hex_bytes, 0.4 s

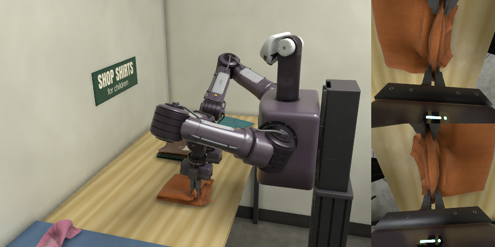R 59 702 1282, -3 100 2, -93 -3 36, 8. L 9 703 1164, -8 100 3, 92 9 -37, 6. Base. Camera 1539, -1 35 94, 100 4 0

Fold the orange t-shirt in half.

7FB8057F1800800800F278038087F8800800800F1F800800800
